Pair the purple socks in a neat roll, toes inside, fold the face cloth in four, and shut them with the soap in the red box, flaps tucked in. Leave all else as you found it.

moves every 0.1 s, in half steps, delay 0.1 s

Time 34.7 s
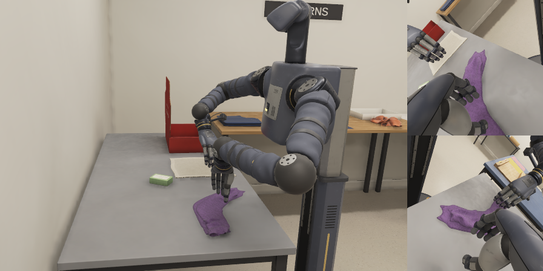C514 R510618605500600500537500407040t515519624i521574625m504575626r487575621l472576610e528556698 L522627541499600497489497401042t515482624i521425626m504425625r488425621l472423609e550572448

R448472554500534500500 L521500589498534500500e420530577
R448472554502534500500 L523500588498534500500e423524585
R448474556502534500500 L523500588498534500500
R448474554500534502500 L521502589498534500500
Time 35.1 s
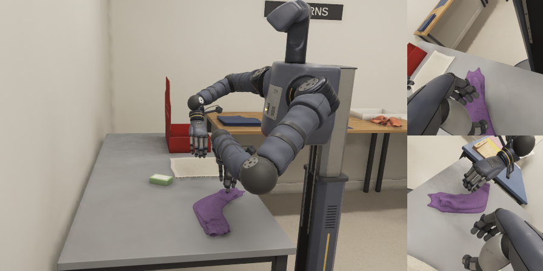C514 R499612618500600500512500401040t515519624i521574625m504575626r487575621l472576610e537547704 L527627561498600495463495407042t515482624i521425626m504425625r488425621l472423609e532580465

R452474550500532502500 L521502589498534500500
R473484532500520500500 L523500590498536500500
L521500583500532500500
L512500549500520502500
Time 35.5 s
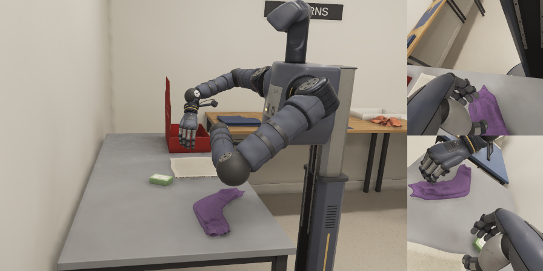C514 R489607627500600500491500400040t515519624i521574625m504575626r487575621l472576610e543541706 L531627578496600494442493419042t515482624i521425626m504425625r488425621l472423609e519583488

L505498514
hold
L500500498
hold
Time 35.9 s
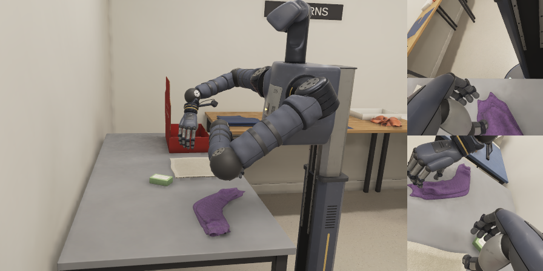C514 R489607628500600500490500401040t515519624i521574625m504575626r487575621l472576610e543541706 L533627587495600494432492427042t515482624i521425626m504425625r488425621l472423609e517583496

hold
hold
L500500500
hold
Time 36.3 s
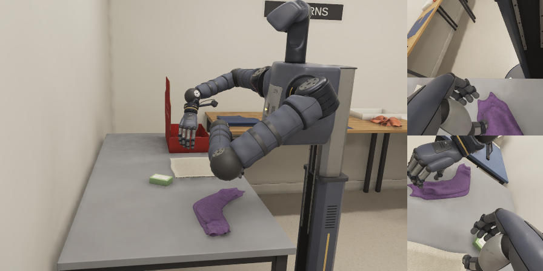C514 R489607628500600500490500401040t515519624i521574625m504575626r487575621l472576610e543541706 L533627588495600494432492427042t515482624i521425626m504425625r488425621l472423609e517584496

hold
hold
L502528500
L502552498
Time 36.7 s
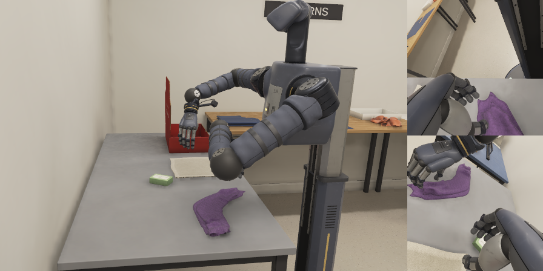C514 R489607628500600500490500401040t515519624i521574625m504575626r487575621l472576610e543541706 L533628588495600495432492427042t515482624i521425626m504425625r488425621l472423609e517584496

L502550498
L502540498
L500536500
L500532500
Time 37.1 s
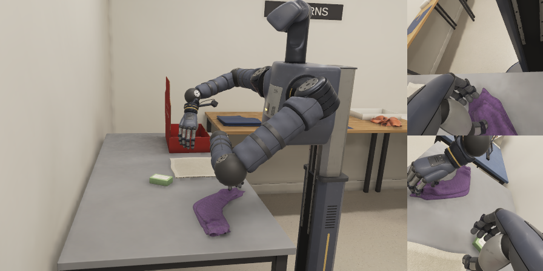C514 R489607628500600500490500401040t515519624i521574625m504575626r487575621l472576610e543541706 L534639587495600494432492427042t515482624i521425626m504425625r488425621l472423609e520588496

L500518500
hold
hold
R498500500 L496506496t500495500i500505500m500504500r500505500l500505500
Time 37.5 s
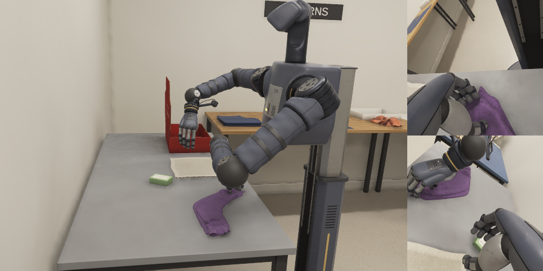C514 R489607628500600500490500401040t515519624i521574625m504575626r487575621l472576610e543541706 L534641588495600495432493427041t515482624i521426625m504425625r488425621l472423609e521589496

L496506494
L493506493m500504500r500505500l500505500
L493506493t500496500i500505500m500504500r500505500l501505500
L493506493t500496500m500504500r500505500l501505500
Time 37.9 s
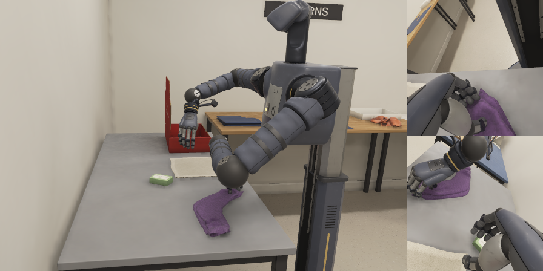C514 R489607628500600500490500401040t515519624i521574625m504575626r487575621l472576610e543541706 L533641587495600495432493427032t515477624i521430625m504430625r488430621l472428609e521589495

L493506493t500496500i500504500m500504500r500505500l500505500
L493506493t500496500i500504500m500504500r500505500l500505500
L493506493t499496500i500504500m500504500r500505500l500505500
L493506491t499496500i500504500m500504500r500505500l500505500
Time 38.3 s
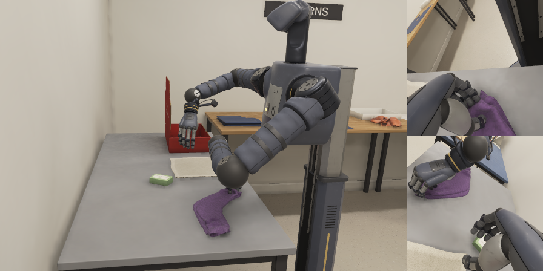C514 R489607628500600500490500401040t515519624i521574625m504575626r487575621l472576610e543541706 L533641586495600495432493427024t516473624i521434625m504434625r488435622l472434609e521589495

L493506491t500496500i500504500m500504500r500505500l500505500
L493506493t500496500i500503500m500504500r500505500l500505500
L493506493t500496500i500503500m500504500r500505500l500505500
Lt500496500i500503500m500504500r500505500l500505500
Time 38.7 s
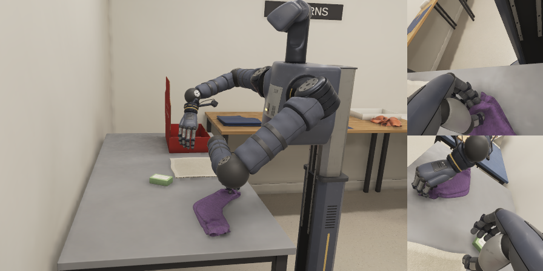C514 R489607628500600500490500401040t515519624i521574625m504575626r487575621l472576610e543541706 L531641585495600495432493427012t515467624i521440625m504440625r488442622l472441609e521588494

L495506492t500496500i500503500m500504500r500505500l500505500
Lt500496500i500503500m500504500r500505500l500505500
L496506494t500496500i500503500m500504500r500505500l500505500
Lt500496500i500504500m500504500r500505500l500505500
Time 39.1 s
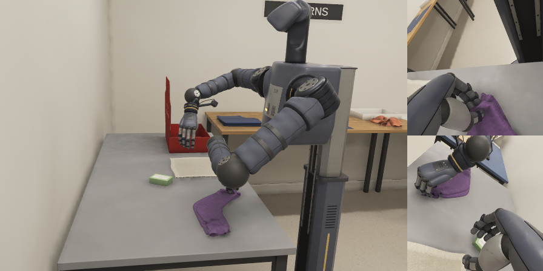C514 R489607628500600500490500401040t515519624i521574625m504575626r487575621l472576610e543541706 L531641584495600495432493427005t515463624i521442625m504444625r488448622l472447609e521588493

L498504496t500495500i500504500m500504500r500504500
L498502496t500494500i500505500m500505500
L496500496502500498500t500499500i500506500m500505500
L491486491511500489500t500499499i500508499m500506499
